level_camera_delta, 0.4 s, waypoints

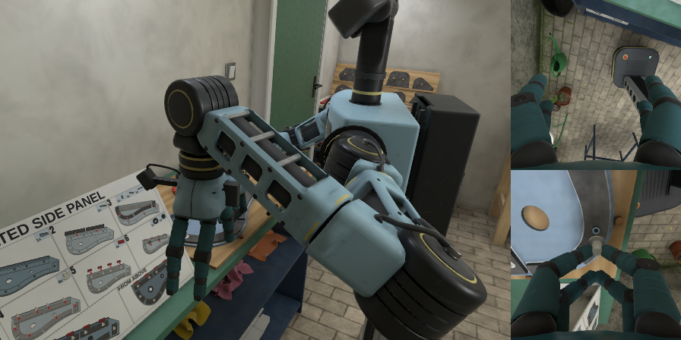R -59 542 927, -11 97 -23, 88 -1 -47, 6, tips 19 -10 131, 19 12 131, -19 5 130, -19 -6 130. L -59 321 438, 0 100 0, 22 0 98, 112, tips 19 66 131, 19 -66 131, -19 -66 131, -19 66 131. Base. Camera 1444, 2 38 92, 100 -5 0

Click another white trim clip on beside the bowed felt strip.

R500502501499500501494t500511495i500480491m500483491r500515492 L500500500500500500500 B500500500
